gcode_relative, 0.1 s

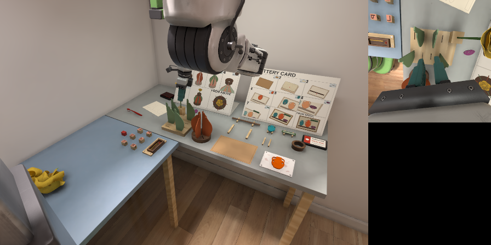R 662 426 983, -9 14 -99, 87 50 0, 23. Base. Camera 10 -271 1452, 58 60 -55, 71 -71 -4

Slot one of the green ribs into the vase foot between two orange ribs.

G91 G1 X-1.5 Y7.1 Z-0.7 A0.7 B-0.2 C-3.6 S22.9
